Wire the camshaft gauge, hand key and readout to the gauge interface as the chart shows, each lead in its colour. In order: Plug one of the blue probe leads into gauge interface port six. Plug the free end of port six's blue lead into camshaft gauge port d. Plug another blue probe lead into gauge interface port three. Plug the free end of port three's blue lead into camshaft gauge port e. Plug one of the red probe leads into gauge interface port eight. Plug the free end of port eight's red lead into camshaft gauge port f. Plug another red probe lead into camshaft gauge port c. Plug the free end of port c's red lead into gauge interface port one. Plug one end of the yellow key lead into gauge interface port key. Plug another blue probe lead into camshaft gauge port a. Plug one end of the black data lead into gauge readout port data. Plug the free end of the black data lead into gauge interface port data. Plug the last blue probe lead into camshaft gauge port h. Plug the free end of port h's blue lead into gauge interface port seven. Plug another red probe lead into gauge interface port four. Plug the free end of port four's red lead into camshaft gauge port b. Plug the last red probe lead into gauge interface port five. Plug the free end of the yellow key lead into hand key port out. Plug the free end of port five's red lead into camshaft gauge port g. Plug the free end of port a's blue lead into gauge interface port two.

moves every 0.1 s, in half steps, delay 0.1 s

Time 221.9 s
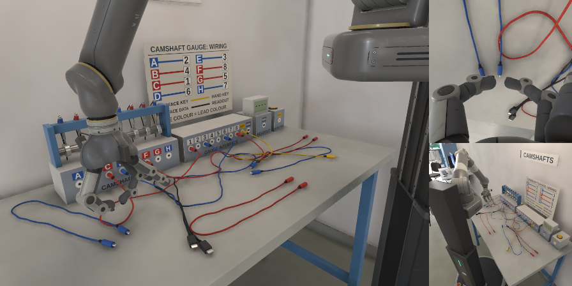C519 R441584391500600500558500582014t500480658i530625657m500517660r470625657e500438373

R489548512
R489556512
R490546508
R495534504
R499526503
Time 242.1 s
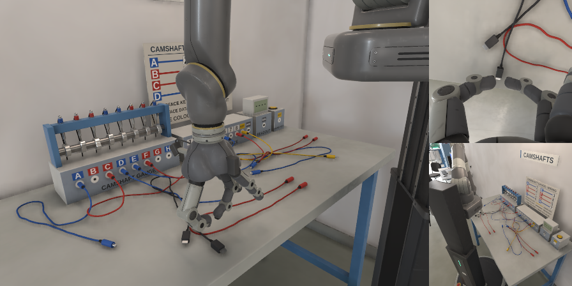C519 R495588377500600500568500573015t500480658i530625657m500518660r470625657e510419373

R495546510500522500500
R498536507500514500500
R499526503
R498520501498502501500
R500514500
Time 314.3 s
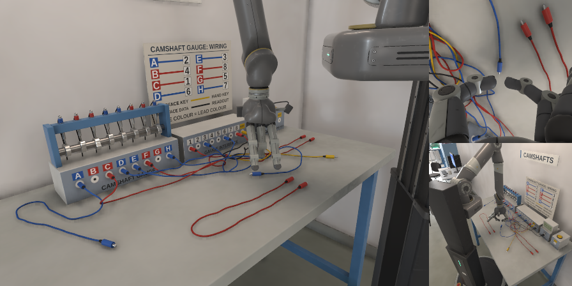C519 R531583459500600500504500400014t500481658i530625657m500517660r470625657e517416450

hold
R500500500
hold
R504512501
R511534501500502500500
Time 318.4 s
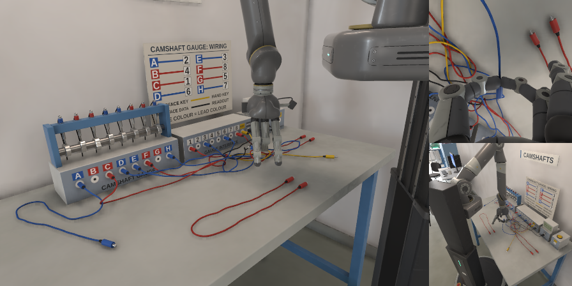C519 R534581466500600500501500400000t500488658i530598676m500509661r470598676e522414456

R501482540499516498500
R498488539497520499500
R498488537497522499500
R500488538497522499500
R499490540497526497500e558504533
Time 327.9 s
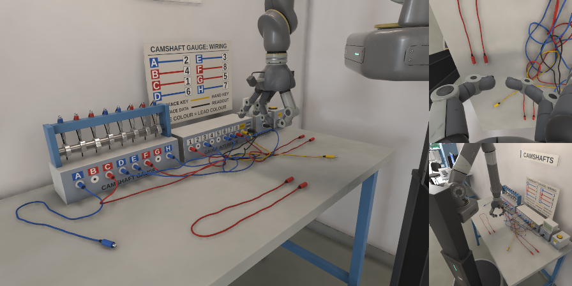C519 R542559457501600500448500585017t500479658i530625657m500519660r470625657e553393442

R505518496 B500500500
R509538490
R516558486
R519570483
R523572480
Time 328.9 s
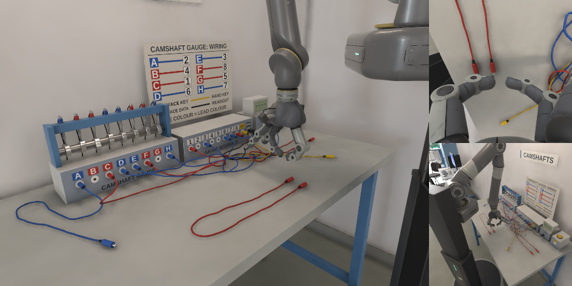C519 R549583451500600500448500585017t500479658i530625657m500519660r470625657e542416463

hold
R499522484
R496546470
R496554470
R496548476
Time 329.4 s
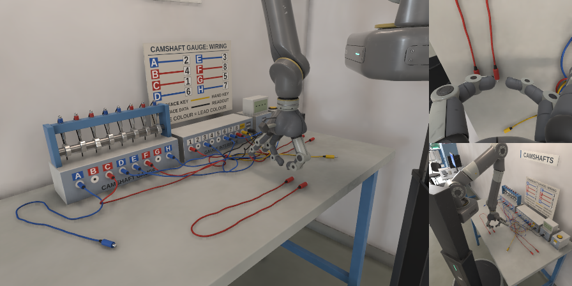C519 R548590446500600500448500585017t500479658i530625657m500519660r470625657e538423465

R501538483
R499528492
R499520498
R500514500
R500508500
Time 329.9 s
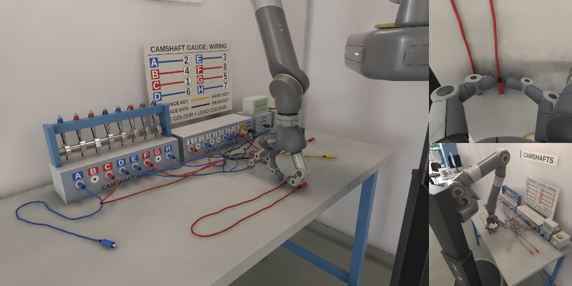C519 R548599443500600500448500585017t500479658i530625657m500519660r470625657e532435468

hold
R500500500
hold
Rt500505500m500496500
Rm500495500
R500502500t500505500m500495500
Rt500504500m500495500
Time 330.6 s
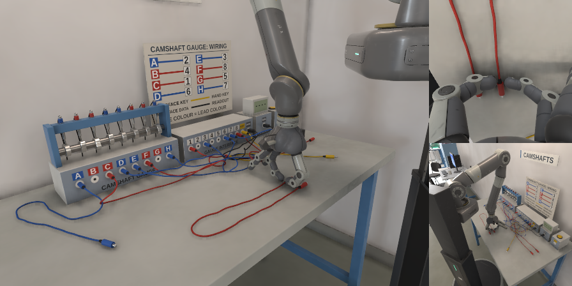C519 R548600443500600500448500585012t500482658i530625657m500516660r470625657e532436468

Rt500503500m500495500
Rt500503500m500495500
Rt500504500m500495500
R500498500t500504500m500496500
R500496500t500500499m500499499
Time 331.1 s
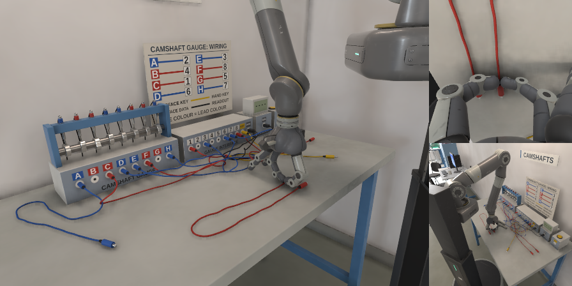C519 R548600443500600500448500585000t500486658i530625657m500509660r470625657e532437468

R500492500t500501498i500498502m500495496r500498501
R500486500t500504497i500493506m500491494r500495505
R500478500t500506496i500493506m500489493r500493506
R500472500i500492506m500490494r500492506
R500470500i500492506m500491495r500492506
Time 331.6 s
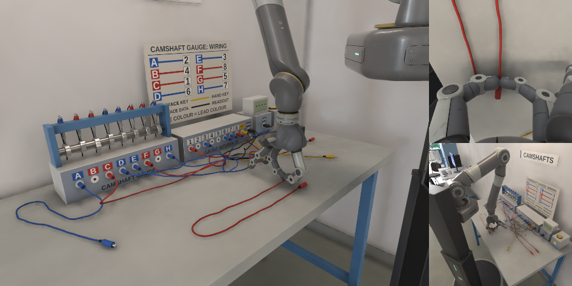C519 R548597444500600500448500585000t500487658i530620661m500508659r470620661e533433467

R501474497t500503498i500492506m500494497r500492506
R502484499t500503499i500492505m500495498r500492505
R500496500i500492505r500492505
Ri500492505r500492505
Ri500492504r500492504
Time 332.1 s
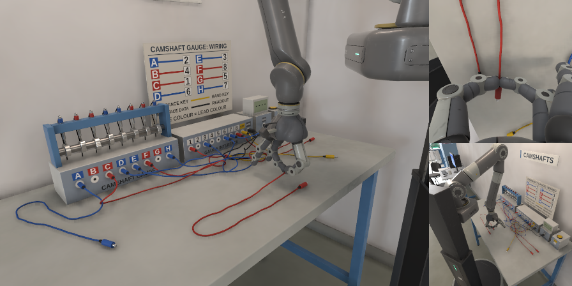C519 R548591443500600500448500585000t500487658i530607670m500508660r470607670e535427465

hold
R496484506500498500500
R488458515500494500500i500498501r500498501
R477442531501476504500
R464438548503448508500
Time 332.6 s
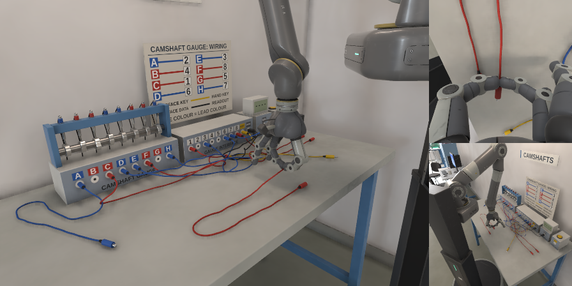C519 R547587445500600500446500584000t500487658i530599674m500508660r470599674e536421462

R454448562503430509500t500504498i500498501m500494497r500498501
R447464573504422511500t500505497i500498501m500493496r500498501
R444476576502422512500t500506497i500497501m500491495r500497501
R445484574500424513500m500490494
R447488573498428513500t500507496m500489493
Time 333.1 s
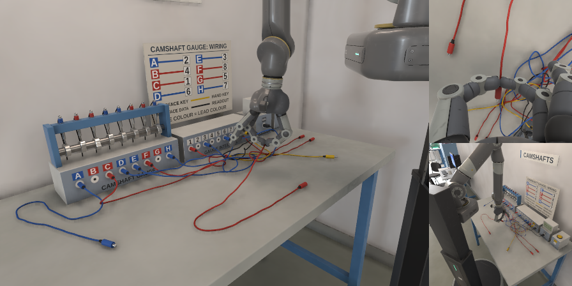C519 R534575462490600500407491536000t500487658i530597675m500508660r470597675e549408461

R452490569496432512500
R453490567495436510500e592534576
R449496568493434511500t500507496e583552575
R444504570491430511500
R442520573491428510500
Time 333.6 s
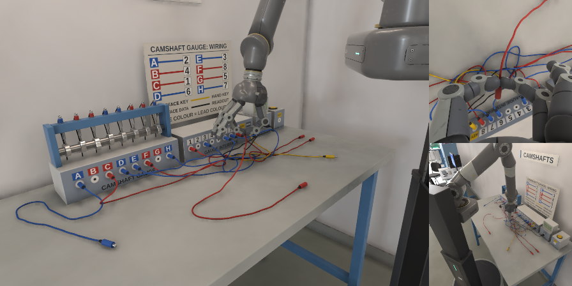C519 R520572480485598487406481471000t500487658i530595676m500508660r470595676e571415480

R444542572490430508500
R452556557492448507500
R465560539497476503500
R477550525
R486538515
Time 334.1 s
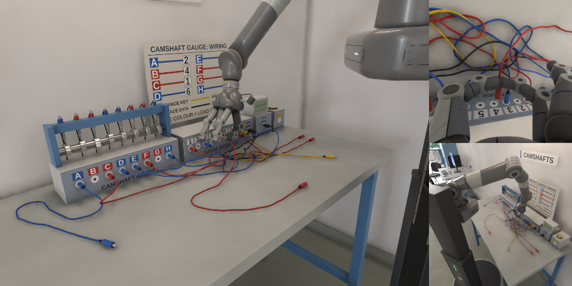C519 R507582496489595472434472431000t500488658i530595676m500508660r470595676e575443495

R492522507
R496508501t500506496i500499501m500490494r500499501
R500500500t500504498m500493497
Rt500503498i500501500m500494497r500501500
hold
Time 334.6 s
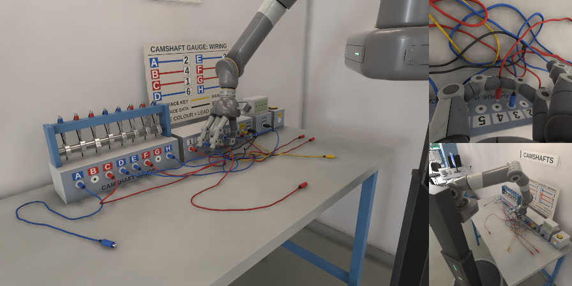C519 R504589499489596473434473430000t500487658i530595676m500508660r470595676e573448496

R496502506i500502499r500502499
R487504511
R483504512
R489502510
R492500509
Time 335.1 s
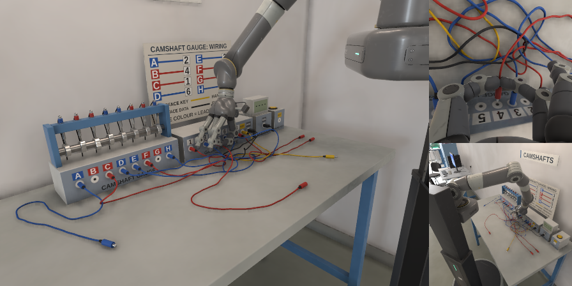C519 R502590501489596473434473430000t500487658i530597675m500508660r470597675e571450496

R494500506t500504497m500493496
R493500504t500505497i500499500m500492495r500498501
R493500504t500506497m500491495
R495498504t500506496i500499501m500490494
R495498504t500507496m500489493r500498501
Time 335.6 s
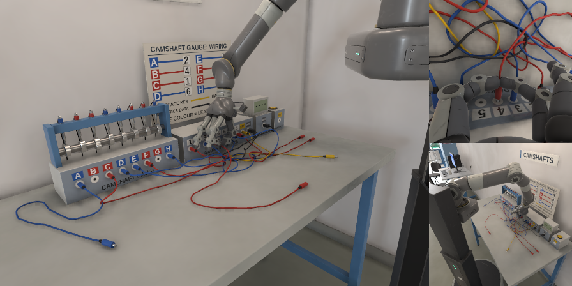C519 R501590502489596473434472430000t500487658i530596676m500508660r470597675e571451496

R495496504i500499501m500488493r500498501
R495494504
hold
R495498504
R495498504
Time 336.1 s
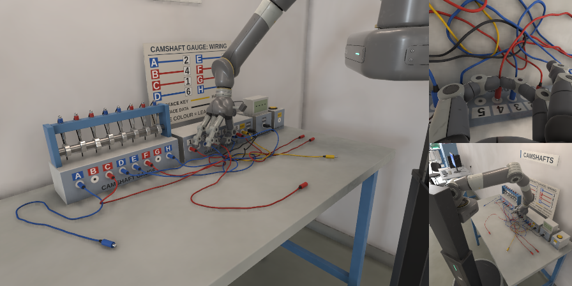C519 R500589502489596473434473430000t500487658i530595676m500507660r470595676e571451496

hold
hold
R495498504506500504500
R496498506511504513500
R496496506513506514500
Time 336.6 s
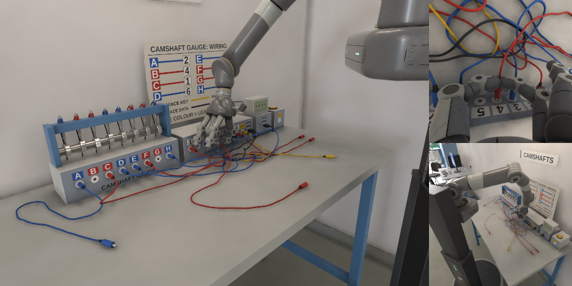C519 R500589502489596473434473430000t500487658i530595676m500507660r470595676e571450496

R496496506513504513500
R491496510510502509500
R487496517
R486496520
R484496522
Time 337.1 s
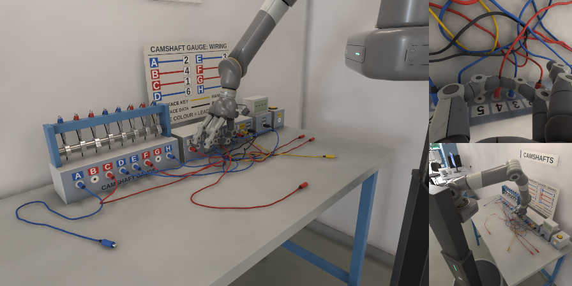C519 R499589503479596482434473430000t500487659i530595676m500507660r470595676e574447496

R487496517
hold
R492496509
R498498505t500509495r500499500
R502498499
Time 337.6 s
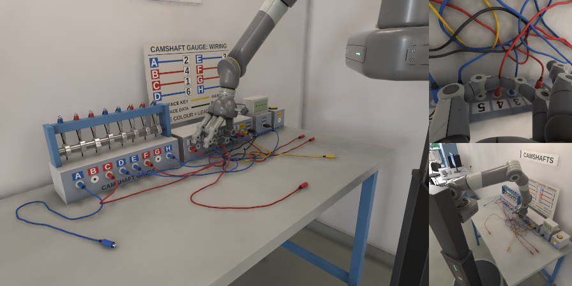C519 R499589504479596482434472430000t500487659i530595676m500508660r470595676e574447496

R505498496
R504498494
hold
hold
Rr500501500
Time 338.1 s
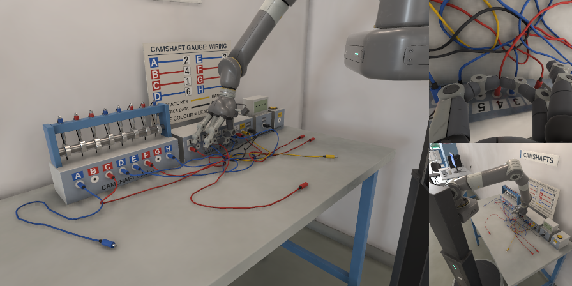C519 R499589504478596483434473430000t500487659i530595676m500508661r470594676e574446496

R503498497t500505496i500508495m500494495r500510496
Rt500498498i500517491m500503498r500517491
R505498496t500494499i500527482m500509499r500521487
R505492496t500493499i500522484m500510500r500516489
R503484497i500511491r500515489
R508470491500502500500i500505495m500503501
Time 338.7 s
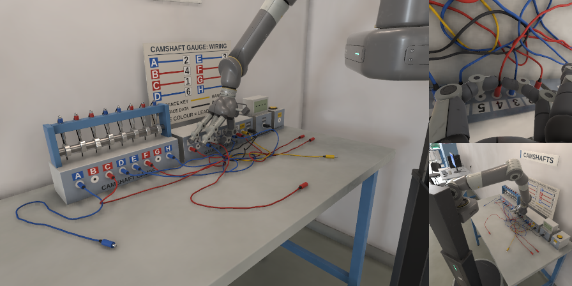C519 R500588503478596483434473430009t500483658i530619661m500514659r470616664e574445495

R519458483500506500500t500499500i500502498
R545452472501518497500
R572456465502530495500
R590466467502538495500
R598476473502542493500
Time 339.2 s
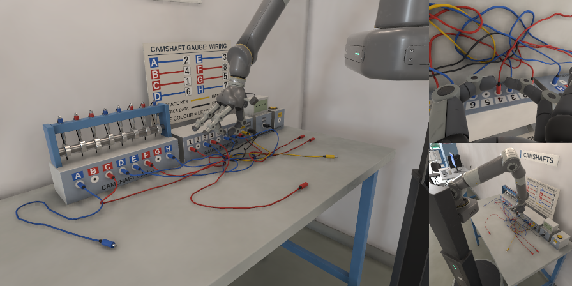C519 R509578498478597487425475439015t500480658i530625657m500518660r470624657e578429490

R602480478501544491500
R600480478501544491500
R599482479501544491500
R601482480501544491500
R601482480499544492500
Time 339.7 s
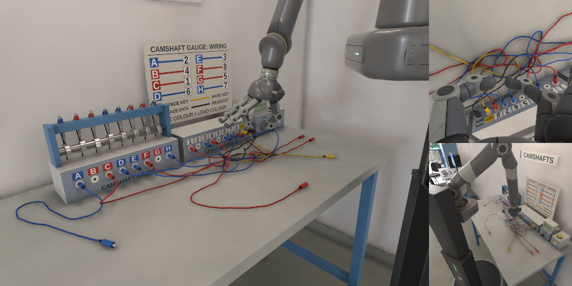C519 R537572491481598498405481475015t500480658i530625657m500517660r470624657e580411479

R601482480499544492500
R601482480499544490500
R601482480497544491500
R601482480497544491500
R602482482496544493500
